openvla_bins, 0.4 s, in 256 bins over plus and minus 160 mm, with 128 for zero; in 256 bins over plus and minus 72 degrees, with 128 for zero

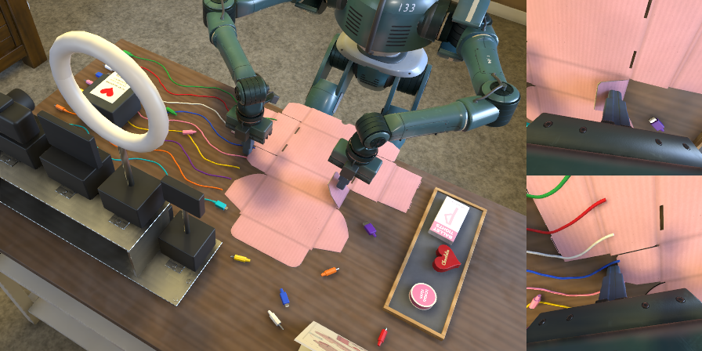R -42 -71 1312, -7 61 79, 87 43 -25, 0. L 196 20 1218, -18 56 81, 85 50 -16, 0. Base. Camera 1007, 6 -61 -79

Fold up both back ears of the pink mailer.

131 129 127 128 128 128 0 122 137 145 129 127 129 1 128 128 128
